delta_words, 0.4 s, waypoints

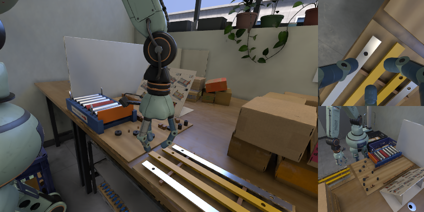R 1 246 367, -2 100 0, 58 1 81, 40, tips 0 -28 147, 24 14 147, -24 14 147. Base. Camera 1108, 2 34 94, 100 -6 0

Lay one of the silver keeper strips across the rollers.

R right 91 down 54 near 79 cw 6 tipright 1 open 1t500500500i500500500m500500500 B500500500
